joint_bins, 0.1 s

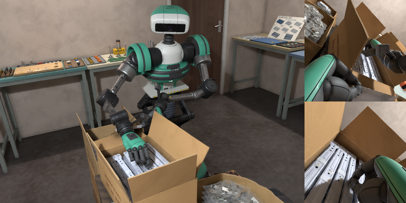R joints 36 50 -9 79 59 -43 -10, 660 -457 878, 39 2 -92, 92 6 39, 0, tips 19 58 116, 21 65 127, 6 44 74, -10 40 65, -21 39 60. L joints 57 -11 -82 81 -18 -47 154, 446 -360 923, 15 -97 -21, -98 -18 11, 0, tips 16 -43 124, 17 -52 126, 7 -45 63, -10 -43 56, -22 -42 51. Torso joints 211. Base. Camera 1391 -742 1483, -83 38 -40, 44 90 -5

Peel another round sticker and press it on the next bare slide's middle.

128 128 128 128 128 128 128 0 128 128 128 128 128 128 128 128 128 128 128 128 128 128 128 128 128 128 128 128 128 128 0 128 128 128 128 128 128 128 128 128 128 128 128 128 128 128 128 128 128 128
